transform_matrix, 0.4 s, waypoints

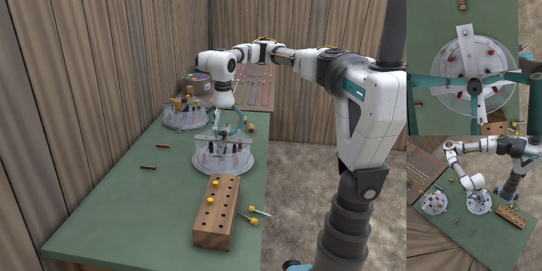R 396 -265 92, 0 1 -100, -59 81 1, 37, tips 0 -24 168, 22 13 168, -21 13 168. Base. Camera 489 738 625, -2 -89 -45, -100 3 -2
matrix: -0.808 -0.589 -0.004 0.396 -0.589 0.808 0.011 -0.265 -0.003 0.012 -1.000 0.092; gripper: 0.037; thumb: 0.000 -0.024 0.168; index: 0.022 0.013 0.168; middle: -0.021 0.013 0.168
base: 0.000 0.000 0.000

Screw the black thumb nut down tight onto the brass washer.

matrix: 0.029 -1.000 -0.002 0.396 -1.000 -0.029 0.008 -0.264 -0.008 0.002 -1.000 0.092; thumb: 0.000 -0.025 0.168; middle: -0.021 0.013 0.167
